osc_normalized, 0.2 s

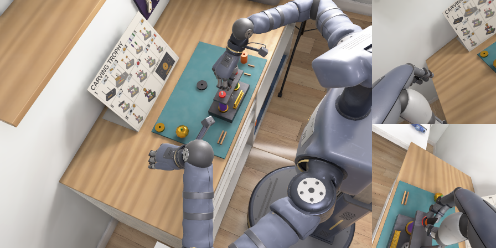R 442 -160 1012, -1 0 -100, 31 95 0, 9, tips 15 36 124, 24 60 125, 7 59 124, -10 42 56, -22 42 51. L 449 241 1162, 0 0 -100, -100 -1 0, 96, tips 15 12 123, 21 -106 124, 4 -106 125, -13 -107 122, -28 -104 102. Base. Camera 152 502 2114, 30 -36 -88, -90 -41 -13

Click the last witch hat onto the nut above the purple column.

[0.085, 0.068, -0.060, -0.008, -0.012, -0.080, 1.00, 0.000, 0.000, 0.000, 0.000, 0.000, 0.000, 0.000, 0.000, 0.000, 0.000, 0.000, 0.000, 0.000, 0.000, 0.000, 0.000, 0.000, 0.000, 0.000, 0.000, 0.000, -1.00, 0.000, 0.000, 0.000, 0.000, 0.000, 0.000, 0.000, 0.000, 0.000, 0.000, 0.000, 0.000, 0.000, 0.000, 0.000, 0.000, 0.000, 0.000]
